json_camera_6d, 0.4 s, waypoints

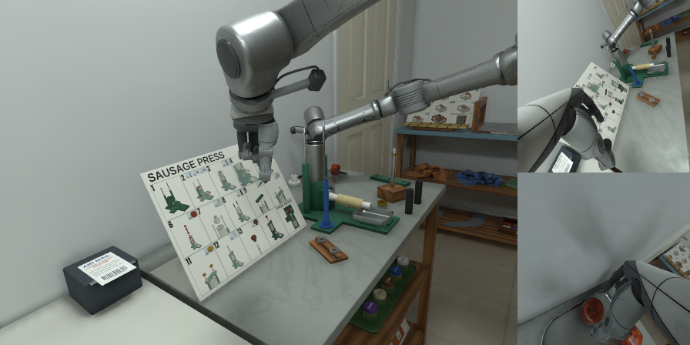R 231 -45 1447, 7 95 29, 16 -30 94, 42, tips 12 11 134, 16 91 135, 7 47 81, -11 44 72. L 10 5 589, 7 95 30, 10 29 -95, 20, tips 16 -25 122, 17 -76 123, 7 -47 80, -11 -43 71. Base. Camera 1202, -7 -95 -30
{"right": {"position": [0.231, -0.045, 1.447], "rotation": [-0.985, 0.022, 0.172, 0.158, -0.299, 0.941], "gripper": 0.042, "thumb": [0.012, 0.011, 0.134], "index": [0.016, 0.091, 0.135], "middle": [0.007, 0.047, 0.081], "ring": [-0.011, 0.044, 0.072]}, "left": {"position": [0.010, 0.005, 0.589], "rotation": [0.993, -0.093, 0.076, 0.100, 0.289, -0.952], "gripper": 0.020, "thumb": [0.016, -0.025, 0.122], "index": [0.017, -0.076, 0.123], "middle": [0.007, -0.047, 0.080], "ring": [-0.011, -0.043, 0.071]}, "base": [0.000, 0.000, 0.000]}

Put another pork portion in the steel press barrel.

{"right": {"position": [0.233, -0.016, 1.457], "rotation": [-0.984, 0.017, 0.177, 0.164, -0.304, 0.939], "gripper": 0.042, "thumb": [0.012, 0.010, 0.134], "index": [0.016, 0.091, 0.136], "middle": [0.007, 0.047, 0.081], "ring": [-0.011, 0.044, 0.071]}, "left": {"position": [0.010, 0.005, 0.589], "rotation": [0.993, -0.093, 0.076, 0.100, 0.288, -0.952], "gripper": 0.019, "thumb": [0.016, -0.025, 0.122], "index": [0.017, -0.076, 0.123], "middle": [0.007, -0.047, 0.080], "ring": [-0.011, -0.043, 0.071]}, "base": [0.000, 0.000, 0.000]}
